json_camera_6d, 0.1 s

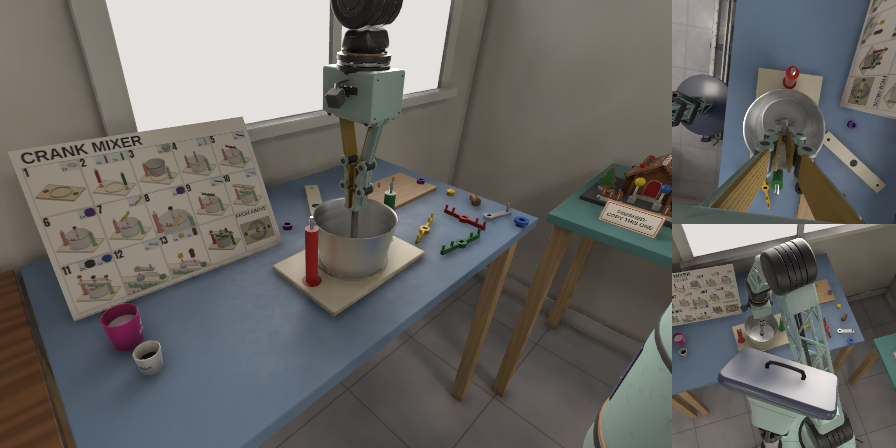R 40 -53 736, -2 86 51, -69 -38 61, 7. Base. Camera 488, 3 -86 -51
{"arm": {"position": [0.040, -0.053, 0.736], "rotation": [-0.720, 0.338, -0.606, -0.693, -0.380, 0.613], "gripper": 0.007}, "base": [0.000, 0.000, 0.000]}

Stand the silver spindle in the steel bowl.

{"arm": {"position": [0.040, -0.053, 0.736], "rotation": [-0.720, 0.338, -0.606, -0.693, -0.379, 0.613], "gripper": 0.018}, "base": [0.000, 0.000, 0.000]}
